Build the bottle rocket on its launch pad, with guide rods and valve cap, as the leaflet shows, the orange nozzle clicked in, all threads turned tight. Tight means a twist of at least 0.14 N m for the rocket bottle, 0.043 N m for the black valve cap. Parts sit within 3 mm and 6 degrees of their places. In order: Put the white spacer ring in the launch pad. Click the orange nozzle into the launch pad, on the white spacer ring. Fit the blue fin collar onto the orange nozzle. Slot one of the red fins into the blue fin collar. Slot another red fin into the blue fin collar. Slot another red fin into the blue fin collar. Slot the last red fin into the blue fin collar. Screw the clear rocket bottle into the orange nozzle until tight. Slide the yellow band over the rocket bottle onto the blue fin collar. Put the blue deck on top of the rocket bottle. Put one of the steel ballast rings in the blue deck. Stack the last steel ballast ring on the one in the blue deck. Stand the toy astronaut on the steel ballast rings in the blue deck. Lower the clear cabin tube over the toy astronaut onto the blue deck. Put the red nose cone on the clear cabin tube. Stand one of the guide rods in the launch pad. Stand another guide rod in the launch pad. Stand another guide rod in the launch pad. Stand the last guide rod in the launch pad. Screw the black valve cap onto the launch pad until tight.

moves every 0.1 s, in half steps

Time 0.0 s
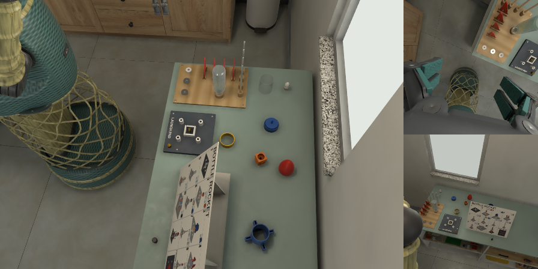C562 R453726511500600500498500400112e376628426

hold
R500494500
R500480500e500482500
R498464501e500464500
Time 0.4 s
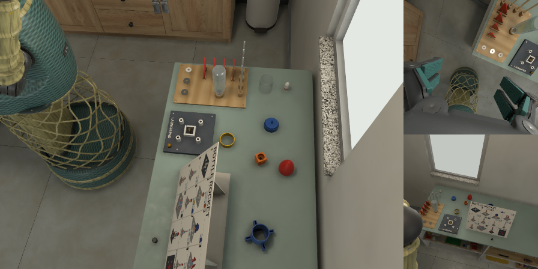C562 R453723510500600500498500400112e376627426

R498452501e498454501
R498450501e498456501
R501452502e498458501
R500464500e503462501
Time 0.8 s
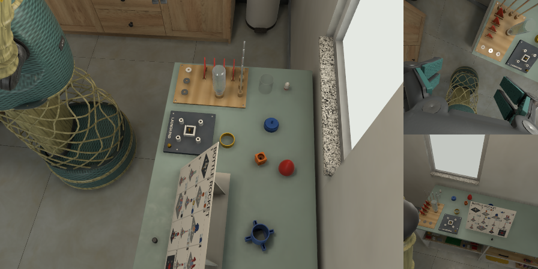C562 R453712511501600500498500400112e375617426

R500480500e505470502
hold
hold
hold
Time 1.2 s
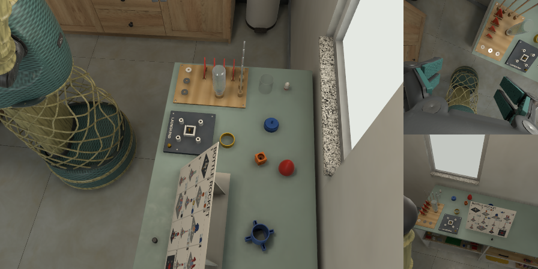C562 R453711511500600500498500400112e376613426

hold
hold
B505500506
B518500520
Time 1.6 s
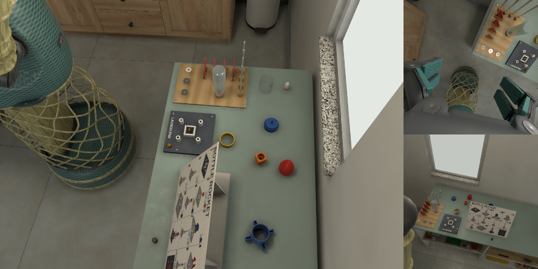C562 R453710513501600500500500400112e377613426

R505504504 B532501536
B541502547
B543502547
B536501539
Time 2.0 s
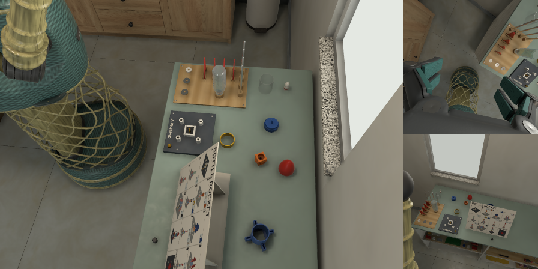C562 R469712536500600500513500401112e402613439

B522501523
hold
R494494496
hold
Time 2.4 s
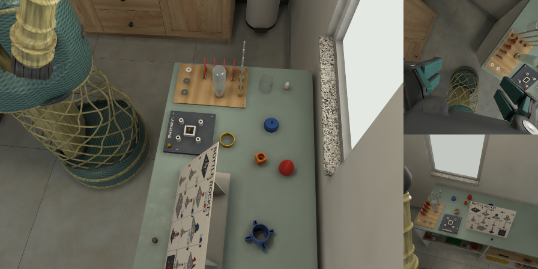C562 R470711539501600500516500401112e410613443

hold
hold
hold
R496498499
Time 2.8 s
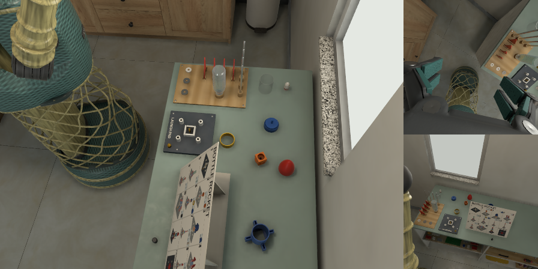C562 R470711539501600500516500401112e410613443

hold
hold
hold
R499514492500500500460
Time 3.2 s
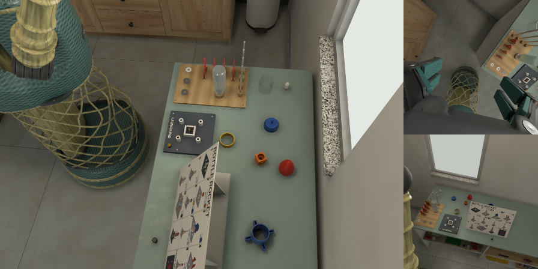C562 R470711539501600500516500401112e409613443

R498530482500500500460
R498552469500500500460
R500566460500500500460
R499578452500500500474e519514475
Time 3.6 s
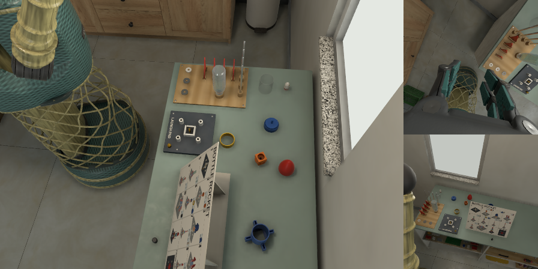C562 R470724532500600500516500401046e411614440

R500584448e523516474
R499588446e522516478
R498588448e522516482
R498588448
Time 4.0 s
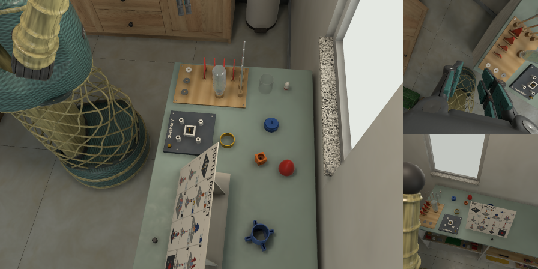C562 R470743520500600500516500401043e416618435

R498588448
R499588446
R497586446e529522493
R497588446e532526494
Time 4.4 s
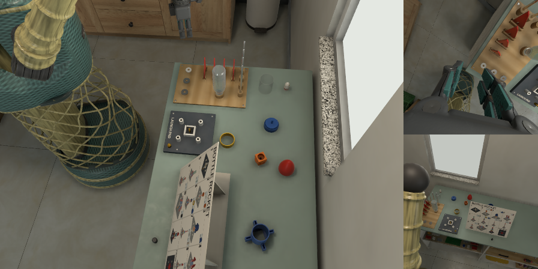C562 R470763508500600500516500401043e422622433

R500588448e532526500
R498588448
R498584450
R499582458
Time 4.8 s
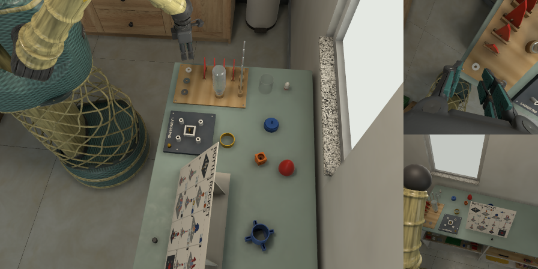C562 R470782497500600500516500401043e429628434

R500576468e534530520
R499558484
R498538494
R498520501
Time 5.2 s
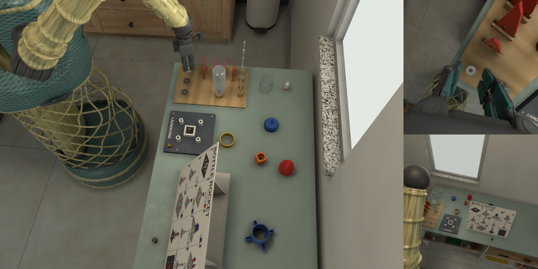C562 R469794493500600500516500401043e435634438

R498512501
hold
hold
hold
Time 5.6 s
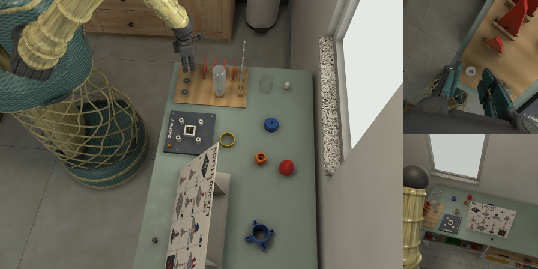C562 R469795493500600500516500401043e436634440

hold
hold
R500512500
R499522498
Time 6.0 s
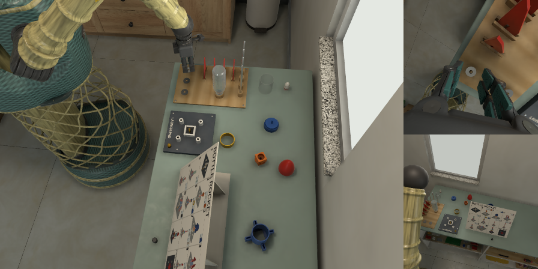C562 R469796493501600500516500401043e436635441

R500528500
R500526500
R500520500
R500512500
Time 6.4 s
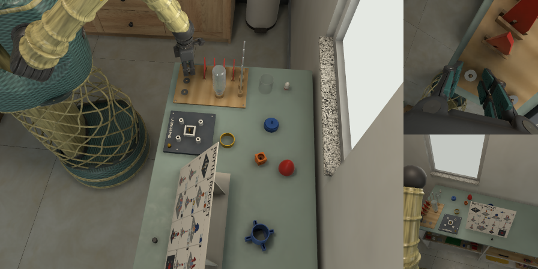C562 R469802493500600500516500401043e439637444

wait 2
R498500501500500500475
hold
R500500500
hold
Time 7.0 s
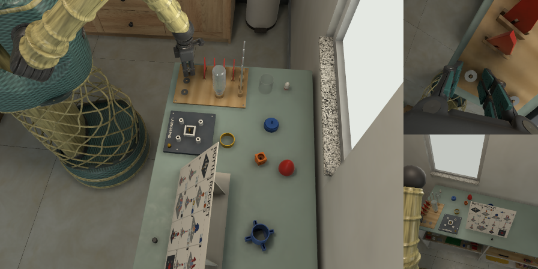C562 R469802493500600500516500401043e439638445

hold
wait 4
R500500500500500500495
hold
hold
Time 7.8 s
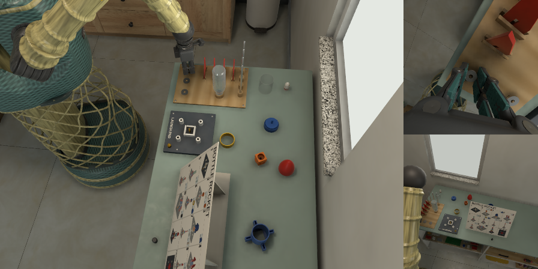C562 R469802493500600500516500401022e439638445

R500484500
R499468496e485486467
R499458479e479482448
R500460456
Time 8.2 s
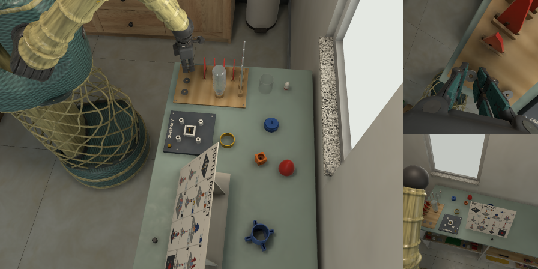C562 R469797491501600500516500401022e436635439

R503468425
R502478403
R502484392e471494400
R504484391e468498397
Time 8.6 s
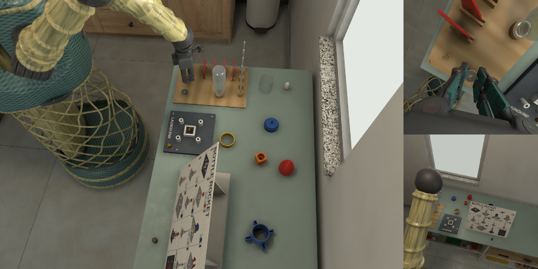C562 R470791471501600501516500401022e430632419

R503484392
R503484392
R503484392e452504406
R504484391
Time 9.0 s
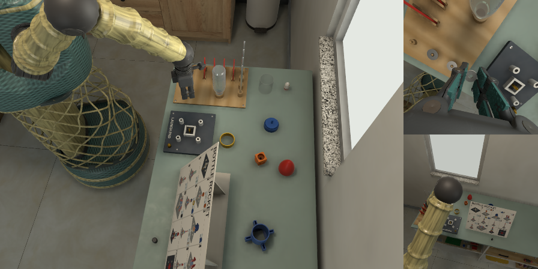C562 R471787447500600500516500401022e420632397

R504484391
R505482393e442512414
R504486398498500501500
R502496405
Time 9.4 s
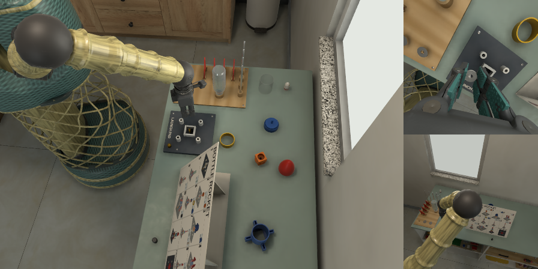C562 R472784424500600501516501401022e407635377

R502518436
R503536472
R502542493e530516507
R501536497
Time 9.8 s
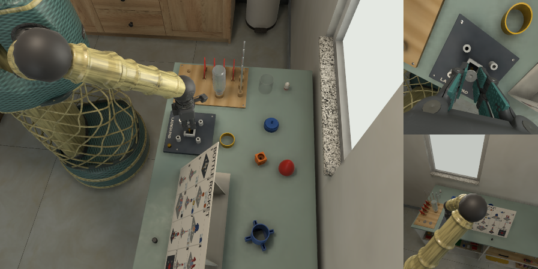C562 R472790415500600500516500401022e408639373

R499524498
R500512500
R499504503
hold
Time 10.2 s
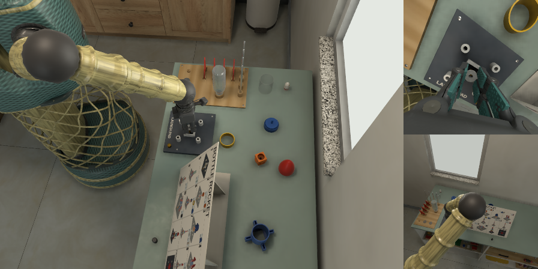C562 R472794415500600500516500401022e411640374

hold
R500500500
hold
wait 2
R500502500
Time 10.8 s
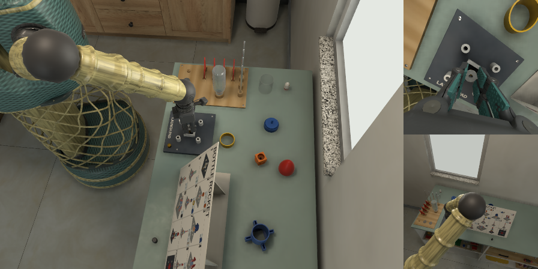C562 R472794415500600500516500401022e411640374

R502506499
R501508497
R500508500
R498508501
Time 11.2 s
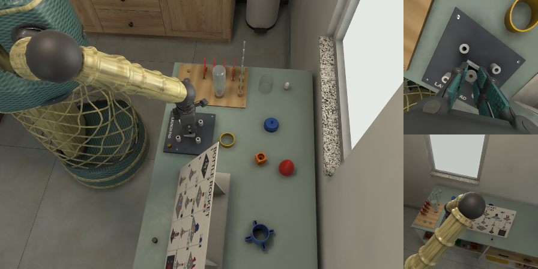C562 R472796414500600500516500401022e412641375

R500508500
R500508500
R501506502
hold
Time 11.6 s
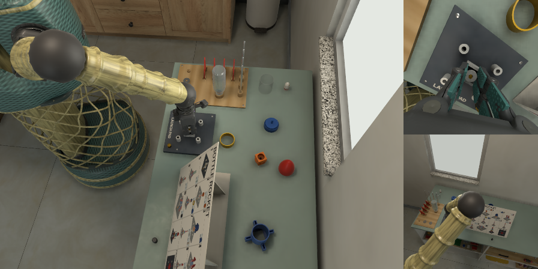C562 R472798414500600500516500401022e414642375

R500500500
hold
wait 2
R501500502500500500512
hold
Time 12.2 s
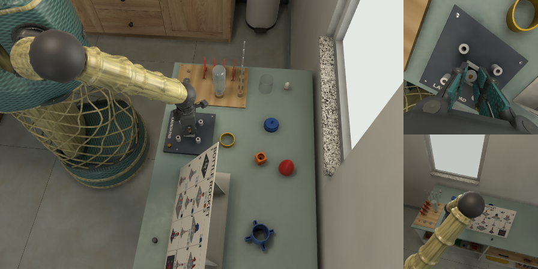C562 R472798414500600500516500401023e414642375

hold
hold
R498490501
R498474501
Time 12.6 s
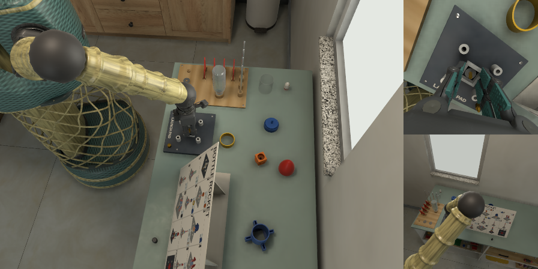C562 R472797414500600500516500401034e413642375

R502456499500500500524e467486483
R510442497500498500500e458486476
R529442486e467496475
R556458473500496500500e487514475
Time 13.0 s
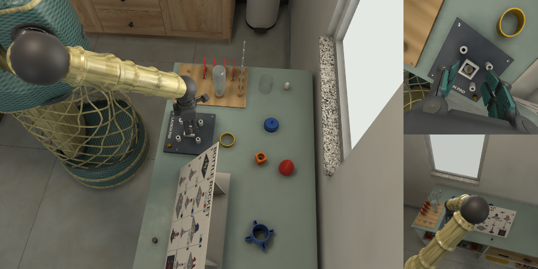C562 R475786413500600500517500401058e406639371

R579478464500494500500e509530476
R591492458500492500500e527542479
R595498454498492501500e535546484
R593500457498492501500e539546489
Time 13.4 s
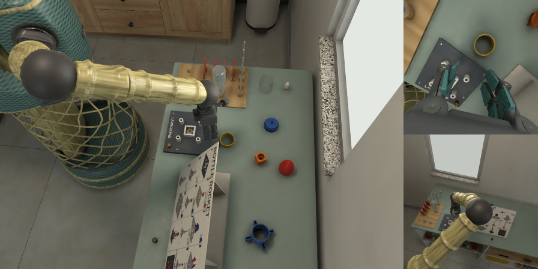C562 R494783404500600500522500402058e410647366

R593502457499492498500
R595502456499492498500
R594502454499492498500
R595500456499492498500e546546504
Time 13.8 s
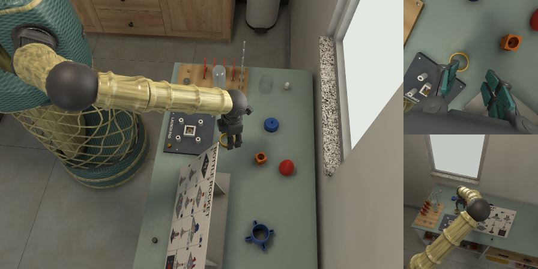C562 R512783395499600500528500404058e420657366

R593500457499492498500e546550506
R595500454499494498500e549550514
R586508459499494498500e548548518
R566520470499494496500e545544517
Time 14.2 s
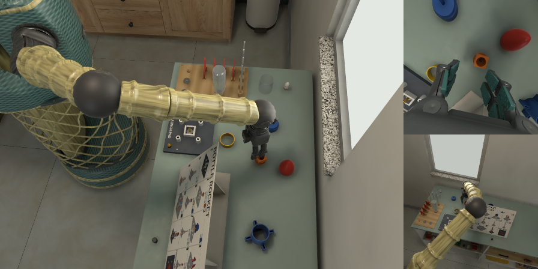C562 R535784384499600500533501406058e430669368

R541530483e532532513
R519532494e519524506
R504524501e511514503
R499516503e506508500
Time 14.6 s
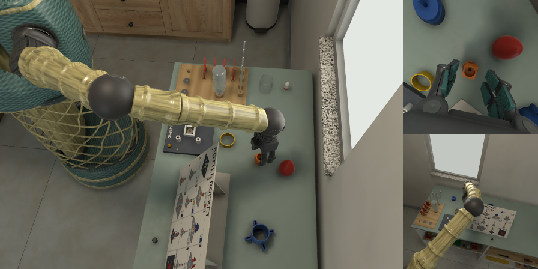C562 R541790382500600500535500406058e435675370

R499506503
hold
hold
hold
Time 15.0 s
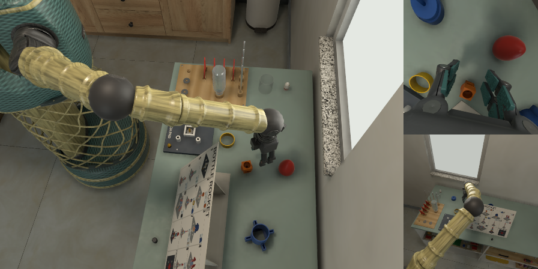C562 R541791382500600500535499406058e435675370

hold
hold
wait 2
R493498498498518501500
R485498494498538501500
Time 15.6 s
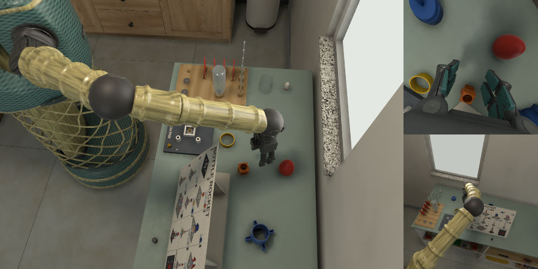C562 R540791381500600499530499405058e435674370

R481496494500552500500
R478498490500558500500
R480498490500560500500e491480505
R480498490500560500500
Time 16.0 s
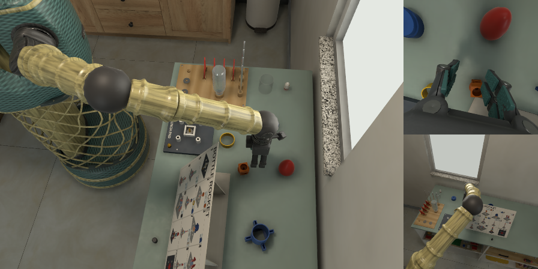C562 R536791379500600499488499401058e434669372

R480498490500558500500
R480498490501558502500
R478498490501560502500
R480498490498560501500e496476514
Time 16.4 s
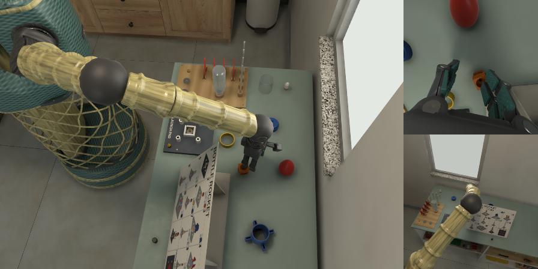C562 R532791377500600500445500416058e433664375

R480498490498560501500e497478516
R479500488500560500500
R480498490500558500500
R480496490500556500500
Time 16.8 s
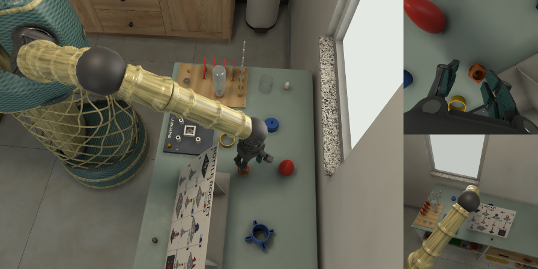C562 R527791374500600500414500449058e432659379

R480498492498550501500
R485500494498542501500
R491498497501528502500e500492506
R495498497500516500500e497498499
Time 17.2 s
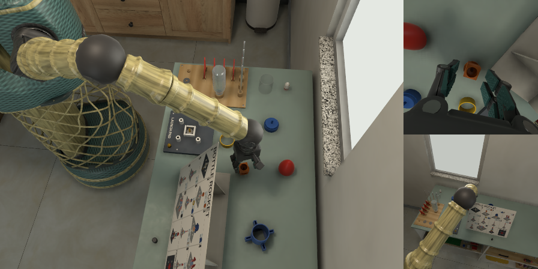C562 R524791372500600499402500478058e433655383

hold
hold
hold
hold
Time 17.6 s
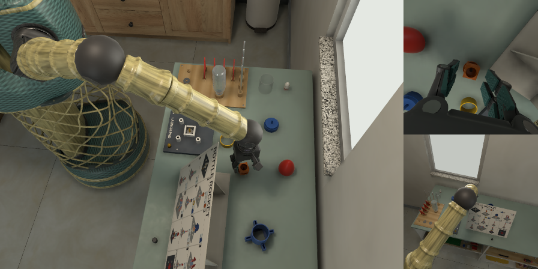C562 R524791372500600499402500481058e432655383

R498498501
hold
R499500503
R499512503
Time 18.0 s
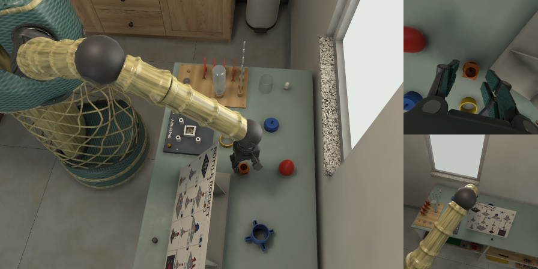C562 R524791372500600499402500481058e432655383

R498524501
R498532501
R498532501
R498524501
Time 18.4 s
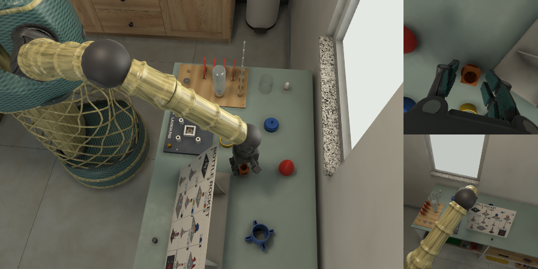C562 R523797372500600499402500481058e435658383

R498512501500500500500
R499504503
hold
R500498500500500500466
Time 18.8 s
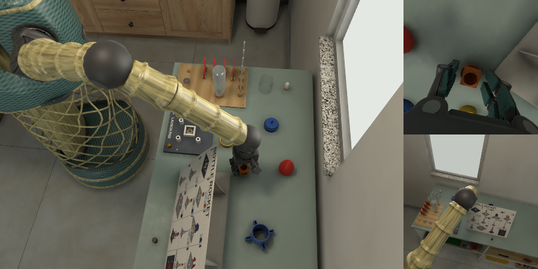C562 R523799372500600499402500481058e436659383

hold
hold
hold
R499500503
hold
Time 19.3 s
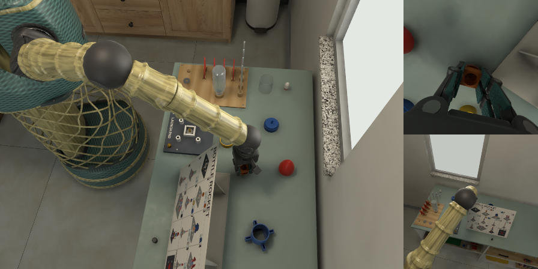C562 R523799372500600499402500481033e436659383

hold
hold
R499482503
R494466508500502500500
R480456530500504500500
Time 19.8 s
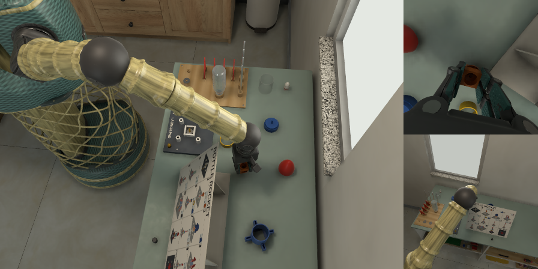C562 R523796372500600499402500482033e434657383

R465456554500508500500e477448526
R452462572498512501500e477440539
R441470584499512503500
R434472587501512502500
